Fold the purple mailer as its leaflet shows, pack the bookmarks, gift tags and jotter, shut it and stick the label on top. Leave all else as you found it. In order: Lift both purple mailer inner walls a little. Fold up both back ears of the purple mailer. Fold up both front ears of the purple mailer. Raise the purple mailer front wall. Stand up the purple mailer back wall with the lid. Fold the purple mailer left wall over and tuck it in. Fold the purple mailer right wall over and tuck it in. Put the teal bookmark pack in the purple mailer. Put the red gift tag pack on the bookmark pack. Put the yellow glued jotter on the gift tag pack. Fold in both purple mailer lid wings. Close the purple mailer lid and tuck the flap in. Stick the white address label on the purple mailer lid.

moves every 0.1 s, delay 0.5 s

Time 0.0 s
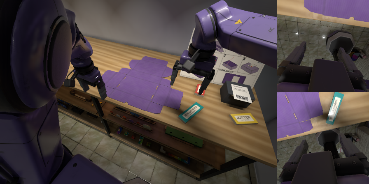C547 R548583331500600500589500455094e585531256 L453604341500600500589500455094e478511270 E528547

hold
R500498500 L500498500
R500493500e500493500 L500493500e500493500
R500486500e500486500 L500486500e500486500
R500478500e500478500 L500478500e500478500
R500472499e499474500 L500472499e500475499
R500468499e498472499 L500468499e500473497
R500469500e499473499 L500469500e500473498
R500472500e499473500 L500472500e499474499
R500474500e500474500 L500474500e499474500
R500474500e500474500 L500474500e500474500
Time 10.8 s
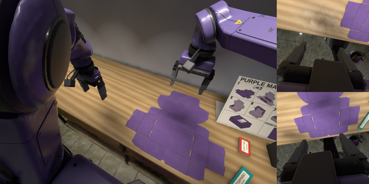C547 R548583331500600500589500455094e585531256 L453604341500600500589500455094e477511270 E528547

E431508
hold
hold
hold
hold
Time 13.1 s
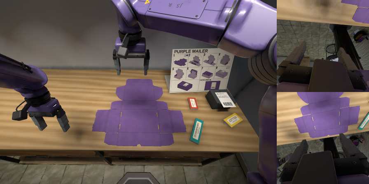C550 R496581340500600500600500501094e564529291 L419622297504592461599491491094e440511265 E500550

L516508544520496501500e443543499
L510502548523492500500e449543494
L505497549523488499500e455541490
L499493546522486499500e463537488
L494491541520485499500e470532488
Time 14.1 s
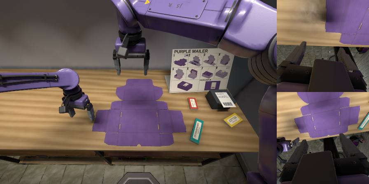C550 R496582340500600500600500501094e564529291 L433635321498598482599499485094e391542271 E500550

hold
hold
hold
hold
R501501501501500500500
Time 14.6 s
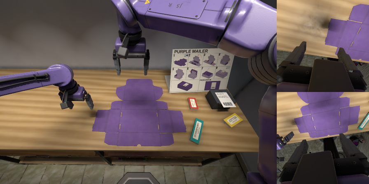C550 R496582340500600500600500501094e565529291 L430632332500600499600500500094e384550267 E500550

R504503505503501499500
R509507511506502497500
R514512518510503496500
R519516524513504495500
R523519530517505495500
R527521534521505494500
R530522537524504495500
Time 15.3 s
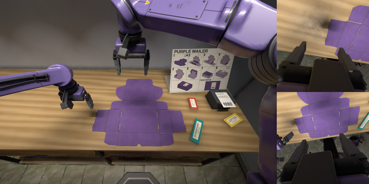C550 R497582341500600501600500501094e565529291 L430632332500600500600500501094e383550267 E500550

R530523538526501496500
R528524536527499499500e521499496
R523526531526495501500e523500495
R516528522525491505500e525500494
R508531512522487509500e527501494
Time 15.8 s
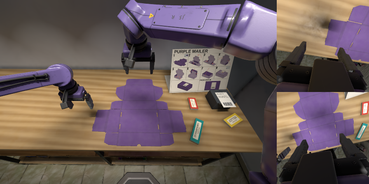C550 R505589351508597521600493494094e568530291 L430632332500600500600500501094e383550267 E500550

R499531499518483514500e529502493
R489529487513480520500e530503492
R480524476508477524500e531504491
R475516468502476528500e532505490
R473506463497475529500e531506489
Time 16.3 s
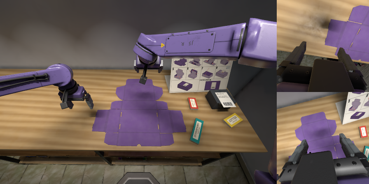C550 R515600366507582556600495494094e577530290 L430632332500600500600500501094e383550267 E500550

R476498461493476529500e531507488
R483493461489477525500e529507487
R493493462486478520500e528508487
R503496464483479513500e526508487
R515502466481482506500e524509488
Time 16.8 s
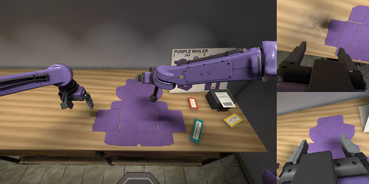C550 R511611361467567567595523523094e590531286 L430632332500600500600500501094e383550267 E500550

R528511469479485497500e523509488
R540519471479489490500e522510488
R551525475479492484500e520510488
R560529480480497480500e519510488
R567531485482501476500e517510489
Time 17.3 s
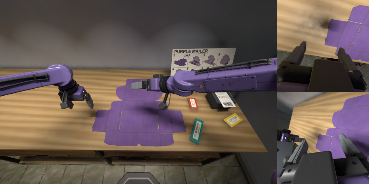C550 R505609345427556539569558544094e602534281 L430632332500600500600500501094e383550267 E500550

R571530489484504473500e515509490
R573528493487507471500e514509490
R573524497490510471500e512508491
R571520500493511472500e510507492
R567515502495512474500e508506493
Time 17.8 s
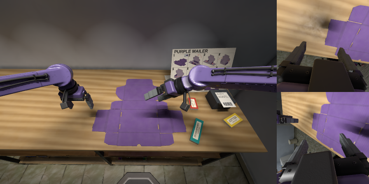C550 R522617333432573509570561537094e612538276 L430632332500600500600500501094e383550267 E500550

R561511504497512476500e507506494
R553507504499511479500e506505495
R544505504500510482500e504504497
R534503503500508486500e503503498
R524502502500505490500e502502499
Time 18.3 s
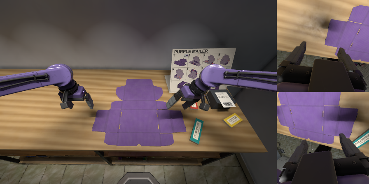C550 R552628330466594499592534519094e619543271 L430632332500600500600500501094e383550267 E500550

R514501502500503494500e501501499
R507500501
hold
hold
hold
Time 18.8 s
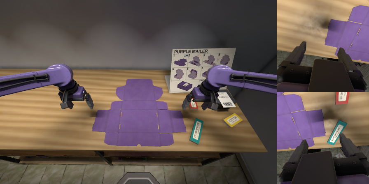C550 R574632332494600500600506503094e622545269 L430632332500600500600500501094e383550267 E500550

R501510500 L500510500
R501520500500500499479 L499520500500500500479
R502531500 L498531500
R503536501501500500460e500512511 L497536501500500500467
R503539500501500500471e501515512 L497539500
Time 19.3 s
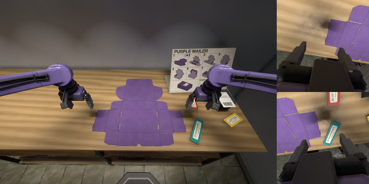C550 R578632332500600500600500500094e622545268 L430632332500600500600500501094e383550267 E500550

R502540500501500500467e500516513 L498540500501501500472
R500543500e496516517 L501543500
R497547500500500500491e493517521 L503547500501500500491
R494547500 L505547500
R494542500 L506542500e509515518
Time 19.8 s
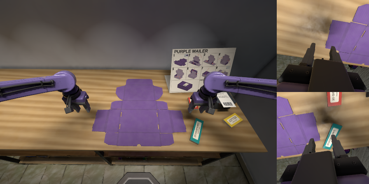C550 R578642332500600500600500500044e621547272 L429642332500600499600500501043e384552270 E500550

R495528500 L505528500e506513512
hold
hold
R500499499501500500495 L500500499500500500495
hold
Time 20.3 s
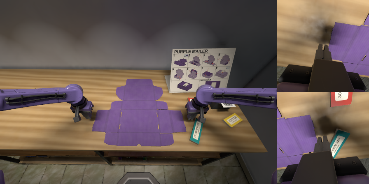C550 R578662332501600499600499500004e619555280 L430662332500600500600500501004e386558277 E500550

L500500500
hold
hold
hold
hold
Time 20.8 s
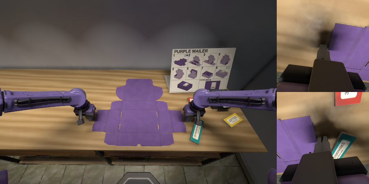C550 R577667333501600500600499500004e617557283 L431667332500600500600500501000e388561281 E500550

hold
hold
hold
R500501500 L500501500
R499503500 L500503500
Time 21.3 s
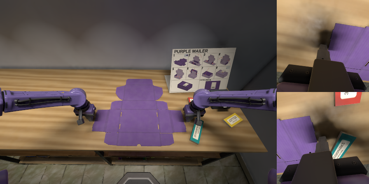C550 R577667332501600500600499500000e617557283 L431667332500600500600500501000e388561280 E500550

R499505500 L501505500
R498507500 L501506500
R498507500 L501506500
R498507500 L501507500
R498506500 L501507499
R498506500 L501507500
R500500500 L500500500
hold
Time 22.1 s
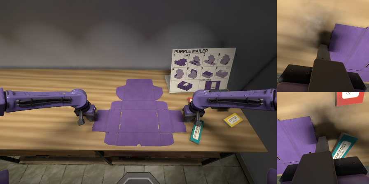C550 R576668332501600500600499501000e617558284 L431668332500600500600500501000e388562281 E500550

hold
hold
hold
hold
R497500499500500501500 L503500500
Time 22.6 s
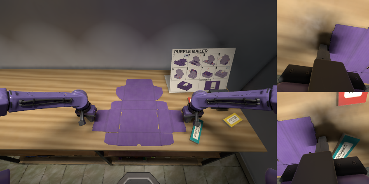C550 R576670333501600501600499501000e616558286 L431670332499600500600501500000e389562283 E500550

R494500499 L505500499500500499500
R493500500 L507501499
R493500500 L506500499
R496499500499500500500 L504499500
R498498500 L503498500
R499495500 L502495500
R498491500 L502491500
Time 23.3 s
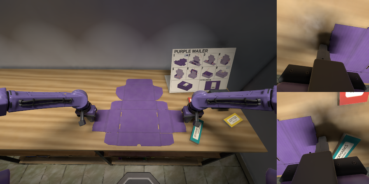C550 R575670332500600500600500501000e616558285 L432670332500600500600500501000e389562282 E500550

R496486500 L503486500
R495482500 L505482500
R492480500 L508479500
R489479500e502492494 L511479499e499492496
R486479500 L514479500
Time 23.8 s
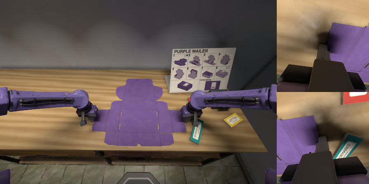C550 R574669332500600499600500501000e615557286 L433669331500600500600500501000e390562283 E500550

R483480500 L517481500
R481483500 L518483500
R482487500 L518487500
R491496500 L509496500
R502505500 L499505500
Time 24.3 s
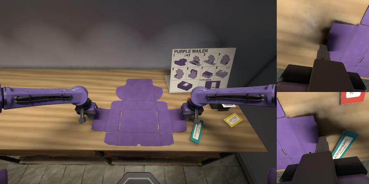C550 R572662332501600499600499500000e615554284 L435662332500600500600500501000e390558281 E500550

R510514500 L489514500
R515518500 L485518500
R517516500 L483516500e491512495
R517512503 L483512503e491512495
R513505519e502510503 L487505520
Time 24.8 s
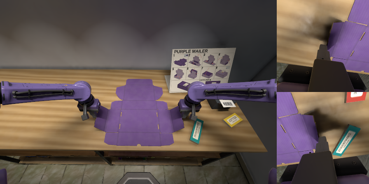C550 R567655333501600499600499500000e613550284 L441655332500600500600500501000e392554282 E500550

R507501538e491511515 L493501538
R496498555e477512528 L505498555
R484499562e466513535 L518498561
R465502554e458513537 L536501554
R452506540e456514534 L548506539
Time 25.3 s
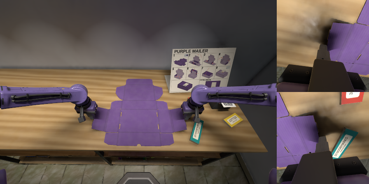C550 R572660332500600499600500501000e616553283 L435660332501600500600499501000e389558280 E500550

R454513523 L547513522
R465518511 L536519510
R480516504 L520516504
hold
hold
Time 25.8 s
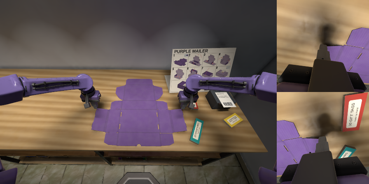C550 R569661353500600499600500500000e606559293 L438660352500600499600500501000e399562291 E500550

hold
hold
R498506501501500500500 L502506501
R496511502 L504511503
R494511501 L506512503
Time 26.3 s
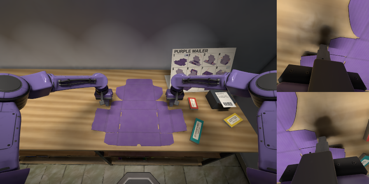C550 R555666359500600499600500501000e594564302 L451666358500600499600500501000e411566300 E500550

R494507501 L506507502
R495502500 L506503500501501500500
R495500500 L506500500
R497499500 L504499500
R497498500 L503498500500500500500
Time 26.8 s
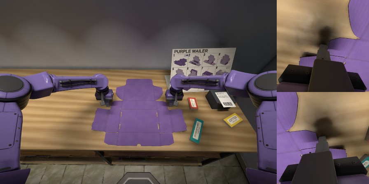C550 R555668359500600500600500501000e593564302 L452668359501600500600499500000e412567301 E500550

R497494500 L503494500
R497490500 L504490499
R495485500 L505485499
R493481499 L507481499
R490479499 L509479500e498490497
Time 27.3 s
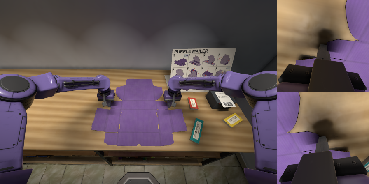C550 R553670360500600500600500500000e591565303 L454670359500600501600500500000e414568302 E500550

R489479500e501491497 L511479500e499492498
R489484500 L511483500
R491491500 L509490500
R498502500 L502502500
R504513500 L496512500
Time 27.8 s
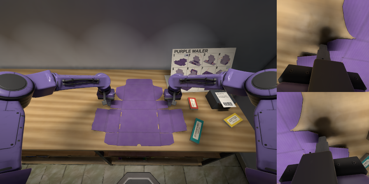C550 R553665360501600500600499500000e591562303 L454665359499600500600501500000e414565301 E500550

R509521500 L491521500
R510524500 L490524500
R507523500 L492523500
R504519500 L496518500
R500512499 L500511500
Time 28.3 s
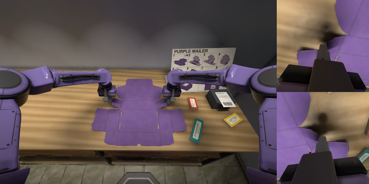C550 R550659360501600500600499501000e591559302 L457659360499600500600501500000e414562301 E500550

R496504499 L504504500
R495496500 L505497499
R494491500 L506491499
R492487500 L508487499e499495499
R490485500e500494499 L510485500
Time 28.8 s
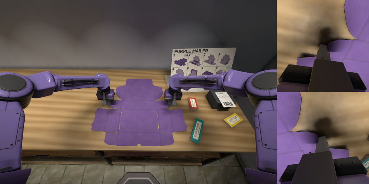C550 R553668359500600500600500501000e592564303 L454668359500600500600500500000e414567301 E500550

R488484500 L512484500
R485485500 L515485500
R483486500 L517486499
R480487500 L520487499
R477489500 L523489499
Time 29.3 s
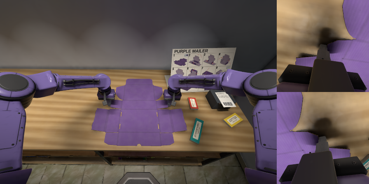C550 R552667360500600500600500501000e591563303 L455667359500600501600500500000e414566301 E500550

R474491500 L526491499
R470494501 L530494500
R468493501 L533493500e520499506
R465497500 L535498499e522504507
R465504500 L534505499
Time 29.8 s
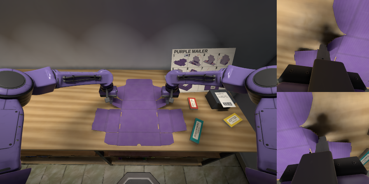C550 R547660360501600500600499501000e589560303 L459660360499600501600501501000e416563302 E500550

R468513500e477513508 L532513499
R471521500e479518508 L529520500
R478525500 L522525500
R485526500 L516526500
R492521500 L509521500
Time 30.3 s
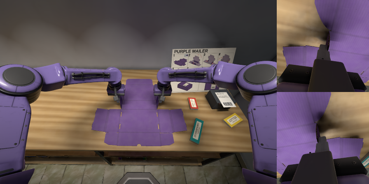C550 R535656359500600500600500501000e582558305 L472656359500600500600500500000e423562303 E500550

R496513500 L504513500
R501498500 L499499500
R505486500 L495486500
R513475500 L486476500
R522470500 L477470500e475481493
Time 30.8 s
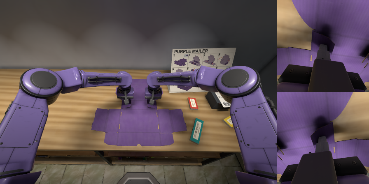C550 R523664359500600500600500501000e572565308 L484664359500600500600500500000e433568306 E500550

R532474499 L467474500e470484492
R539481499 L462481500e468489491
R538490500 L463490500
R532496497 L468496498
R524502485e523494491 L475501485
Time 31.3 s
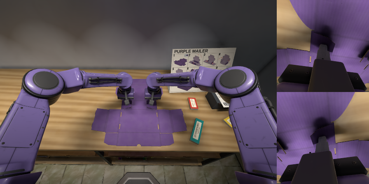C550 R524663359500600500600500501000e573564307 L483664359500600501600500500000e433566306 E500550

R519505469e525490488 L479504470
R518507452e529485483 L481507453
R519507442e529481480 L480507443
R518506437e528480478 L480506437e468484477
R517505435e525480477 L481505435e469485476
